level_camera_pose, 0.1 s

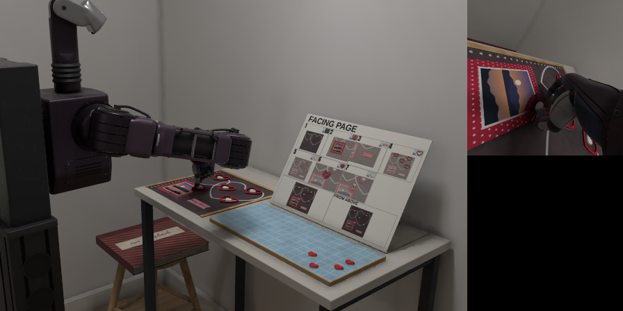R -104 543 1558, 1 100 2, 16 -2 99, 13, tips 14 21 91, 14 58 92, 5 37 62, -8 34 55, -18 33 50. Base. Camera 564, 0 27 96, 100 -1 0
R474636640501600502516498599013t500500500i500500500m500500500r500500500l500500500 B500500500

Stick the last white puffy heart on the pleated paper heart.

R475636640501600502516498599009t500505500i500494500m500500499
